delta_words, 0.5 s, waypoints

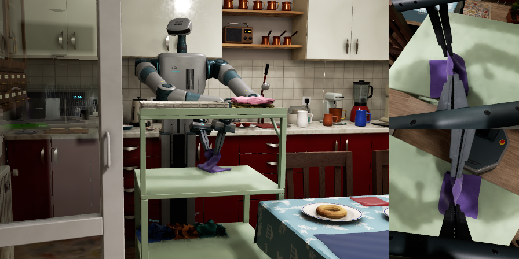R 121 395 2308, -23 97 7, 86 17 49, 3. L 69 393 2385, 22 74 -64, -86 -16 -48, 2. Base. Camera 1301, 0 12 99, 100 -1 0

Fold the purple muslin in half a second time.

R right 25 down 32 away 16 tipnear 2 tipleft 3 close 2 L right 24 down 31 away 16 tipnear 2 tipleft 4 close 2 B500500500
